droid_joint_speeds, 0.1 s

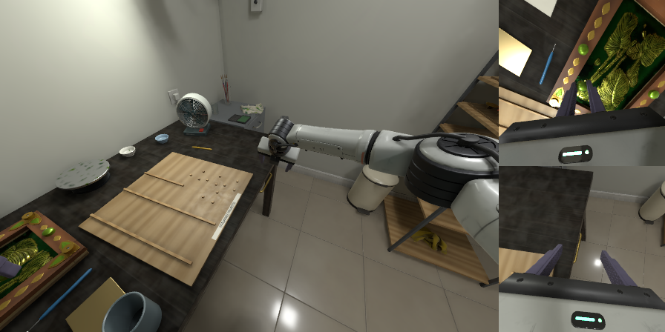R joints 91 4 -107 58 -109 59 79, 689 -22 86, 52 0 -85, -22 -97 -14, 96. L joints 96 119 -99 106 87 -87 9, 206 605 84, 0 -1 -100, -36 93 -1, 25. Torso joints 302. Base. Camera 154 11 529, 75 10 -65, 14 -99 0

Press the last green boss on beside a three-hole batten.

[0.01, 0.00, 0.01, 0.00, 0.01, 0.01, -0.01, 0.25, 0.03, 0.34, 0.07, -0.52, 0.00, -0.06, -0.88, 1.00, -0.006, 0.000, 0.000, 0.00]
